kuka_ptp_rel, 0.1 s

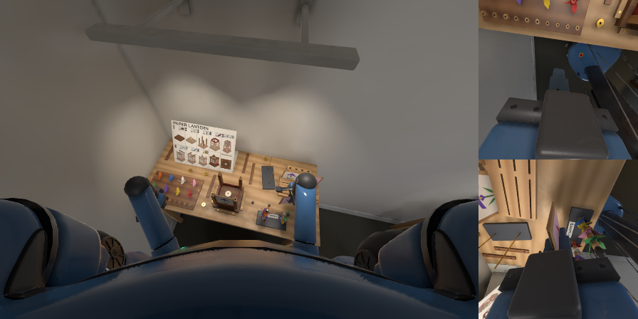R joints 9 -11 113 0 -102 73, 363 -264 164, 0 -1 -100, -99 -13 0, 8. L joints 31 -10 123 0 -112 -47, 319 360 217, 0 1 -100, -28 -96 -1, 0. Torso joints 839. Base. Camera 99 0 965, 54 0 -84, 0 -100 0

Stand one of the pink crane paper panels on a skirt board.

R: PTP_REL {A1 -4.12, A2 1.08, A3 0.81, A4 -0.03, A5 -2.33, A6 0.46}
R: GRIP(0.0)
L: GRIP(0.2)
